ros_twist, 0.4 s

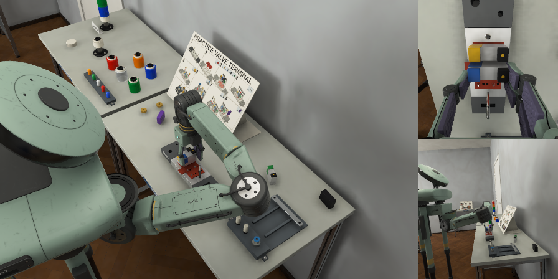R 538 206 82, 0 0 -100, 99 12 0, 53. Base. Camera 152 -645 1115, 33 62 -71, 88 -47 1

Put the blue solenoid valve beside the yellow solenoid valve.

twist: {linear: {x: -0.001, y: 0.001, z: -0.018}, angular: {x: 0.00, y: 0.00, z: 0.00}}
gripper: {position: 0.042}
cmd_vel: {linear: {x: 0.000, y: 0.000}, angular: {z: 0.000}}
